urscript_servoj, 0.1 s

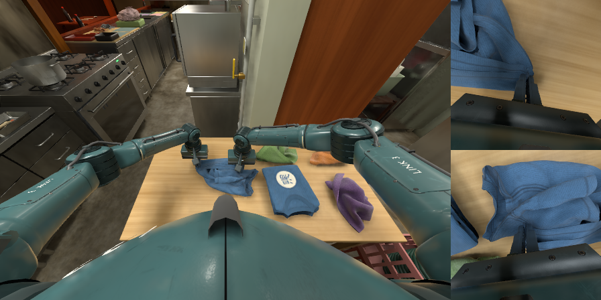R joints 75 14 -109 69 84 -64 59, 494 -66 834, -1 0 -100, 0 100 0, 4. L joints 61 19 -84 58 68 -73 41, 538 134 817, 0 0 -100, 0 100 0, 4. Torso joints 490. Base. Head 0 49. Camera 107 0 1415, 66 0 -75, 0 -100 0
servoj([1.3017, 0.2435, -1.9086, 1.2069, 1.4591, -1.1126, 1.0343]) # right
rq_move(245) # right
servoj([1.0600, 0.3235, -1.4627, 1.0134, 1.1822, -1.2695, 0.7204]) # left
rq_move(246) # left
set_torso([0.490])
set_base([0.000, 0.000, 0.0000])
set_head([0.0013, 0.8511])

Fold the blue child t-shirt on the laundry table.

servoj([1.3003, 0.2426, -1.9087, 1.2044, 1.4595, -1.1124, 1.0325]) # right
rq_move(249) # right
servoj([1.0561, 0.3198, -1.4634, 1.0047, 1.1810, -1.2638, 0.7166]) # left
rq_move(252) # left
set_head([0.0024, 0.8509])
